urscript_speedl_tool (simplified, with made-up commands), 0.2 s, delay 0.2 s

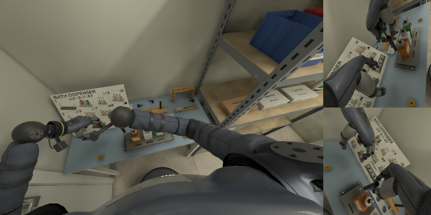R -212 504 244, 0 100 0, -69 0 73, 3, tips 16 33 124, 16 58 125, 7 45 63, -10 42 56, -22 42 51. L -351 523 215, 0 100 0, -52 0 -85, 62, tips 15 -8 125, 24 -85 125, 6 -85 125, -10 -40 66, -21 -39 60. Base. Camera 738, 0 82 58, 100 0 0

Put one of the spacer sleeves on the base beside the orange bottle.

right: speedl(in_tool([0.002, -0.001, 0.003, 0.00, 0.00, 0.00]), a=5)
right: rq_move(255)
right: set_thumb([-0.008, 0.001, -0.003])
right: set_index([0.000, 0.000, 0.000])
right: set_middle([0.000, 0.000, 0.000])
right: set_ring([0.000, 0.000, 0.000])
right: set_little([0.000, 0.000, 0.000])
left: speedl(in_tool([0.000, 0.000, 0.000, 0.00, 0.00, 0.00]), a=5)
left: rq_move(92)
left: set_thumb([0.000, 0.000, 0.000])
left: set_index([0.000, 0.000, 0.000])
left: set_middle([0.000, 0.000, 0.000])
left: set_ring([0.000, 0.000, 0.000])
left: set_little([0.000, 0.000, 0.000])
set_base([0.000, 0.000, 0.00])
